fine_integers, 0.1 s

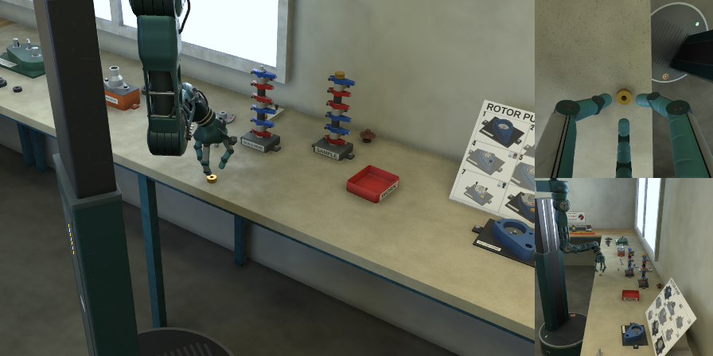R 274 228 53, 0 0 -100, -99 13 0, 42, tips 0 -29 153, 25 15 152, -25 14 153. Base. Camera -299 -1302 1037, 38 76 -53, 90 -43 2
27436,22760,5280,20698,-23620,29,4154,0,-2938,15293,2521,1455,15228,-2487,1436,15252,0,0,0

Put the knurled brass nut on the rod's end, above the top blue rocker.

27444,22769,4953,20712,-23632,22,4192,0,-2972,15274,2529,1502,15237,-2498,1484,15262,1,0,-2
